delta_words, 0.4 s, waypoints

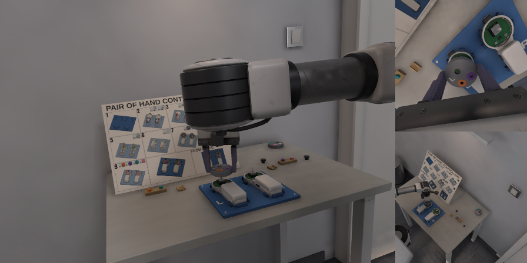R 41 287 725, 0 100 0, 98 0 -20, 62. Base. Camera 361, -2 23 97, 100 9 0

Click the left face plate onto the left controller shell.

R left 1 down 17 away 2 cw 1 close 10 B500500500
